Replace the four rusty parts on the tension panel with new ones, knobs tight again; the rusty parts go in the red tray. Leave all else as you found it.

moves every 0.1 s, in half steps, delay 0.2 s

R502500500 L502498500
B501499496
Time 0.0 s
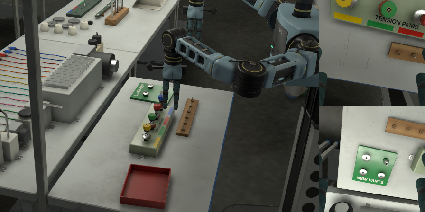C528 R543668733500600500499500400112t519434631i519566631m481566631r481434631e590626792 L518691633500600500501500600112t519566631i519434631m481434631r481566631e574645582

B502498484
B504496469
B505495454
B507493443
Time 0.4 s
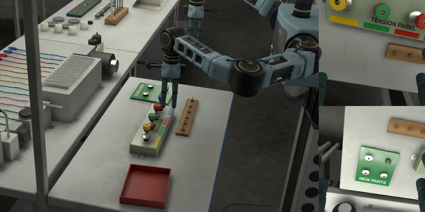C528 R544668738500600500494500400112t519434631i519566631m481566631r481434631e594626796 L515690639500600500506500600112t519566631i519434631m481434631r481566631e569645586

B508492434
B508491429
R504498501 B508490427
B508491429
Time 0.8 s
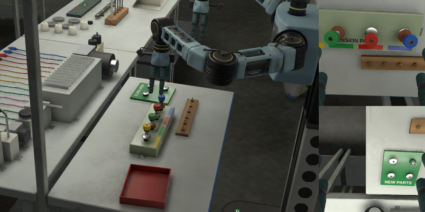C528 R554668761500600500475500403112t519434631i519566631m481566631r481434631e614626807 L507691669500600500524500597112t519566631i519434631m481434631r481566631e550645606

B508492435
B506493444
B505494456
B503496470
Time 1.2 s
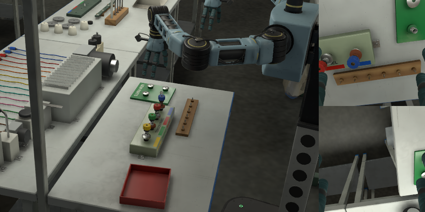C528 R568668782500600500457500410112t519434631i519566631m481566631r481434631e636626815 L504690701500600499543500590112t519566631i519434631m481434631r481566631e534645630

B502499486
L501500494
hold
hold
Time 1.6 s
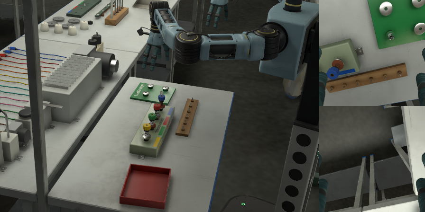C528 R573668787500600500452500412112t519434631i519566631m481566631r481434631e643626817 L505690710500600499548501588112t519566631i519434631m481434631r481566631e531645638

hold
hold
hold
hold
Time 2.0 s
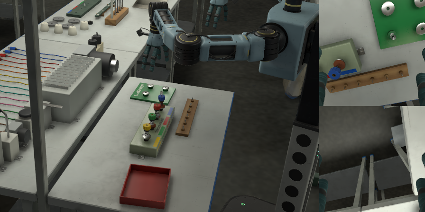C528 R573668786500600500452500412112t519434631i519566631m481566631r481434631e642626817 L505690709500600500548500588112t519566631i519434631m481434631r481566631e531645637

hold
E505500
E524498
E555496
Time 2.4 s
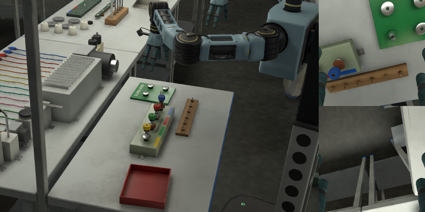C528 R573668786500600500452500412112t519434631i519566631m481566631r481434631e642626817 L505691709500600500548500588112t519566631i519434631m481434631r481566631e531645637

E589494
E618492
E634491
E635491
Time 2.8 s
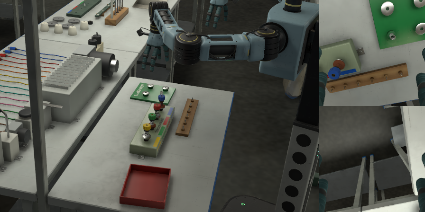C528 R573668787500600500452500412112t519434631i519566631m481566631r481434631e642626817 L505690709500600500548500588112t519566631i519434631m481434631r481566631e531645637

E621492
E593493
E557496
hold
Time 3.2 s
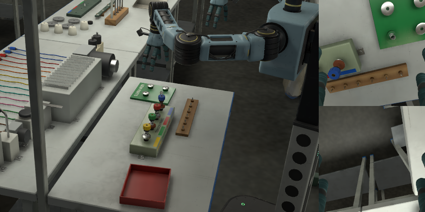C528 R573668786500600500452500412112t519434631i519566631m481566631r481434631e642626817 L505690709500600500548500588112t519566631i519434631m481434631r481566631e531645637

hold
hold
hold
hold
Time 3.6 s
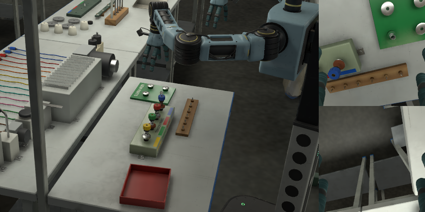C528 R573668786500600500452500412112t519434631i519566631m481566631r481434631e642626817 L505690709500600500548500588112t519566631i519434631m481434631r481566631e531645637

hold
L505508472500536500500
L508516446500572500500t500494500i500506500m500506500r500494500
L512526417500610500500t500488500i500512500m500512500r500488500
L513532403500632500500t500488500i500512500m500512500r500488500
L510534398500646500500t500489500i500511500m500511500r500489500
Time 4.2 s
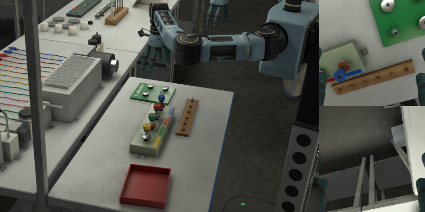C528 R573668787500600500452500412112t519434631i519566631m481566631r481434631e642626817 L505692704500600500567500574110t519563631i519437631m481437631r481563631e532646631

L509536401500652500500t500489500i500511500m500511500r500489500
L509536408498652499500t500489500i500511500m500511500r500489500
L508538416498648499500t500489500i500511500m500511500r500489500
L506540434498632499500t500489500i500511500m500511500r500489500
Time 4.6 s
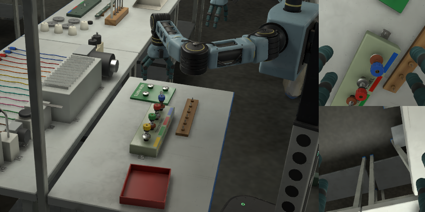C528 R573668786500600500452500412112t519434631i519566631m481566631r481434631e642626817 L507698688499600500600501501081t519548631i519451631m481451631r481550631e538648616

L505540455498608499500t500489500i500511500m500511500r500489500
L502528475500570500500t500488500i500511500m500511500r500489500
Lt500489500i500512500m500512500r500488500
L501504498500512500500t500495500i500506500m500506500r500494500
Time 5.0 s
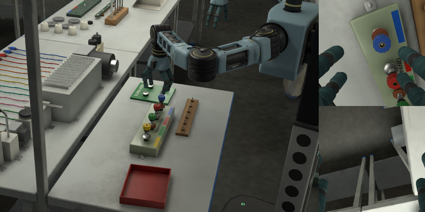C528 R573668786500600500452500412112t519434631i519566631m481566631r481434631e642626817 L507705677500600500576500435055t519534631i519463632m481463632r481537631e542648609

Lt500497500i500506500m500506500r500494500
Lt500497499i500504499m500504499r500496499
Lt500493498i500509498m500509498r500491498
Lt500499500i500502500m500502500r500498500
